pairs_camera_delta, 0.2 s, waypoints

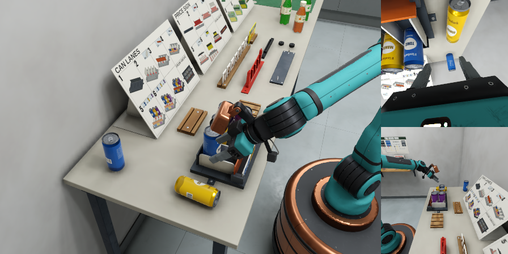R 78 64 958, -68 39 63, -29 65 -71, 69. Camera 861, -1 -74 -67

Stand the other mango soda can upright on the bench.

position x=-19 y=+55 z=-3 rotation rx=-0.4 ry=+3.4 rz=+3.2
